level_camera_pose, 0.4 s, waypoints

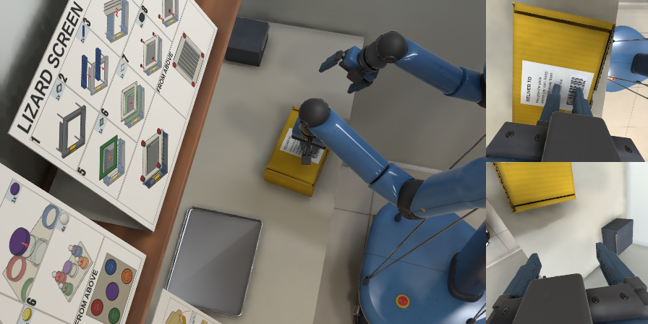R 218 1472 1030, -49 85 20, -78 -53 33, 94. L 137 1546 855, 3 99 14, 92 3 -39, 24. Base. Camera 2506, -3 89 46, 100 3 0
R555868508451585520422447533094 L534887464503599514592503461024 B500500500

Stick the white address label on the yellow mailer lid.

R554868508451585520422447533094 L532876456497598519591511461087
